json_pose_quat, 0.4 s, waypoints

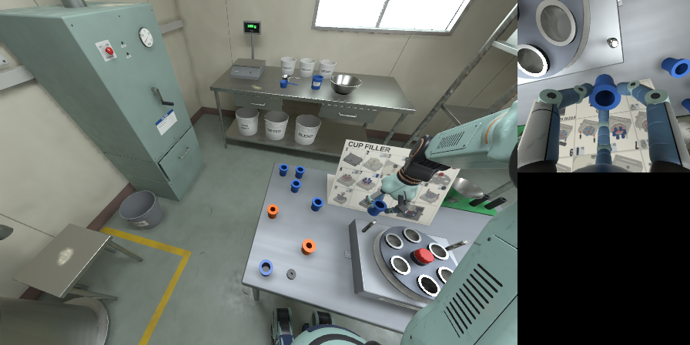R 406 -199 163, 0 0 -100, 80 61 0, 40, tips 0 -26 146, 25 15 146, -25 14 146. Base. Camera 52 216 706, 66 5 -75, 7 -100 0
{"arm": {"position": [0.406, -0.199, 0.163], "rotation": [0.001, 0.444, 0.896, 0.001], "gripper": 0.040, "thumb": [0.000, -0.026, 0.146], "index": [0.025, 0.015, 0.146], "middle": [-0.025, 0.014, 0.146]}, "base": [0.000, 0.000, 0.000]}

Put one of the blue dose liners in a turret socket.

{"arm": {"position": [0.321, -0.289, 0.191], "rotation": [0.000, 0.440, 0.898, -0.002], "gripper": 0.025, "thumb": [0.000, -0.002, 0.134], "index": [-0.006, -0.004, 0.127], "middle": [0.007, -0.004, 0.127]}}
